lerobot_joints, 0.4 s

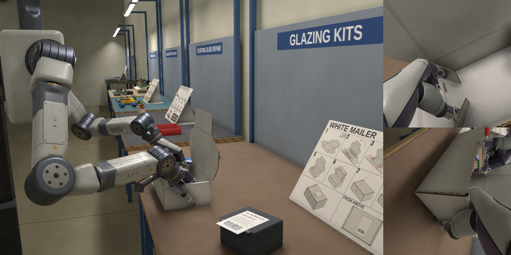R joints -17 33 -3 112 47 -46 -77, 447 -289 20, 55 -25 -80, 33 94 -8, 5, tips 15 36 123, 20 56 124, 5 57 124, -13 56 122, -27 56 109. L joints 33 14 -64 96 14 -65 58, 491 -82 57, -7 -26 -96, -97 25 0, 48, tips 14 -3 126, 15 -89 127, 6 -43 73, -10 -40 65, -21 -39 58. Torso joints 846. Base. Camera -102 -1285 480, 48 86 -18, 87 -49 -3
{"right_j1.pos": -16.9, "right_j2.pos": 33.2, "right_j3.pos": -2.9, "right_j4.pos": 111.8, "right_j5.pos": 46.9, "right_j6.pos": -45.7, "right_j7.pos": -77.4, "right_grip.pos": 5, "right_thumb_x.pos": 15.1, "right_thumb_y.pos": 36.2, "right_thumb_z.pos": 123.3, "right_index_x.pos": 20.2, "right_index_y.pos": 55.8, "right_index_z.pos": 124.0, "right_middle_x.pos": 4.8, "right_middle_y.pos": 56.6, "right_middle_z.pos": 124.2, "right_ring_x.pos": -12.7, "right_ring_y.pos": 56.5, "right_ring_z.pos": 121.7, "right_little_x.pos": -27.1, "right_little_y.pos": 56.5, "right_little_z.pos": 109.1, "left_j1.pos": 32.7, "left_j2.pos": 13.8, "left_j3.pos": -63.6, "left_j4.pos": 96.1, "left_j5.pos": 14.5, "left_j6.pos": -64.6, "left_j7.pos": 58.3, "left_grip.pos": 50, "left_thumb_x.pos": 14.1, "left_thumb_y.pos": -3.2, "left_thumb_z.pos": 125.9, "left_index_x.pos": 14.7, "left_index_y.pos": -89.3, "left_index_z.pos": 127.0, "left_middle_x.pos": 6.1, "left_middle_y.pos": -43.3, "left_middle_z.pos": 73.0, "left_ring_x.pos": -9.8, "left_ring_y.pos": -39.9, "left_ring_z.pos": 64.8, "left_little_x.pos": -21.1, "left_little_y.pos": -39.1, "left_little_z.pos": 58.4, "t1.pos": 845.9, "forward.pos": 0.0, "left.pos": 0.0, "turn_left.pos": 0.0}

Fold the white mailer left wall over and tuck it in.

{"right_j1.pos": -16.6, "right_j2.pos": 32.9, "right_j3.pos": -3.1, "right_j4.pos": 111.1, "right_j5.pos": 46.4, "right_j6.pos": -45.8, "right_j7.pos": -77.3, "right_grip.pos": 0, "right_thumb_x.pos": 15.2, "right_thumb_y.pos": 51.3, "right_thumb_z.pos": 118.2, "right_index_x.pos": 20.4, "right_index_y.pos": 50.2, "right_index_z.pos": 121.9, "right_middle_x.pos": 4.9, "right_middle_y.pos": 52.8, "right_middle_z.pos": 122.5, "right_ring_x.pos": -11.8, "right_ring_y.pos": 52.5, "right_ring_z.pos": 120.0, "right_little_x.pos": -27.1, "right_little_y.pos": 56.7, "right_little_z.pos": 109.1, "left_j1.pos": 34.8, "left_j2.pos": 7.8, "left_j3.pos": -66.3, "left_j4.pos": 92.2, "left_j5.pos": 10.0, "left_j6.pos": -70.6, "left_j7.pos": 58.7, "left_grip.pos": 81, "left_thumb_x.pos": 16.0, "left_thumb_y.pos": 16.9, "left_thumb_z.pos": 120.9, "left_index_x.pos": 15.9, "left_index_y.pos": -110.3, "left_index_z.pos": 121.7, "left_middle_x.pos": 6.1, "left_middle_y.pos": -43.4, "left_middle_z.pos": 74.2, "left_ring_x.pos": -9.8, "left_ring_y.pos": -40.0, "left_ring_z.pos": 65.8, "left_little_x.pos": -21.1, "left_little_y.pos": -39.2, "left_little_z.pos": 59.4, "t1.pos": 845.6, "forward.pos": 0.0, "left.pos": -0.1, "turn_left.pos": 0.0}
